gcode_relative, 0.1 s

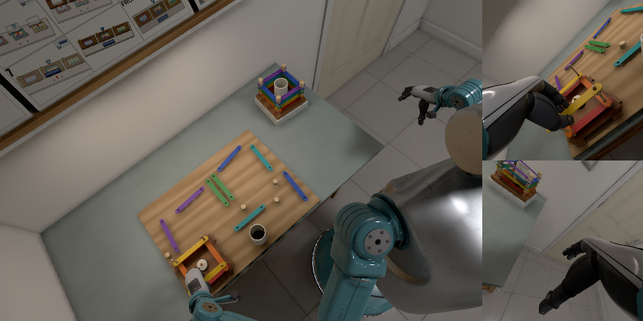R 414 -228 169, 0 0 -100, 100 0 0, 96, tips 15 -12 123, 21 106 124, 4 106 125. L 112 661 118, 4 2 -100, -93 -35 -4, 15, tips 15 -32 125, 21 -61 126, 4 -62 126. Base. Camera -4 452 1070, 45 -4 -89, -31 -94 -12

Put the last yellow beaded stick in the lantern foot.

T2 G91 G1 X0.2 Y0.1 Z-10.8 A0.0 B0.0 C0.0 S0.5
